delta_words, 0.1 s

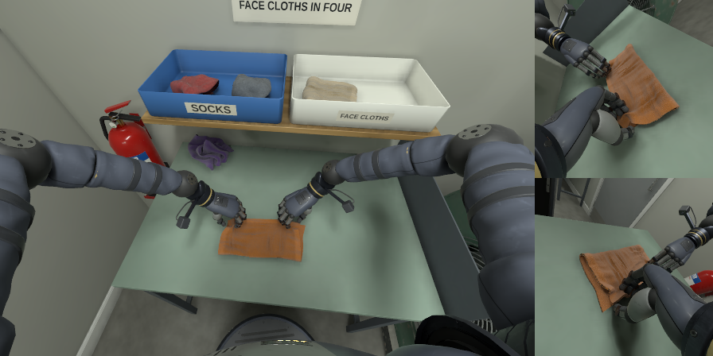R 89 665 337, -9 100 -4, -90 -10 -43, 29, tips 15 25 124, 21 69 125, 4 69 125, -12 69 121, -28 71 109. L -124 662 331, -2 100 0, -100 -2 3, 29, tips 15 -25 124, 21 -69 125, 4 -69 125, -12 -69 121, -27 -71 109. Base. Head -6 52. Camera 1489, 0 78 62, 100 0 0

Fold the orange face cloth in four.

R right 3 away 1 tipaway 1 tipright 2 close 1t500500500i500500500m500500500r500500500l500500500 L left 3 up 1 tipleft 1 close 1t500500500i500500500m500500500r500500500l500500501 B500500500 E499500
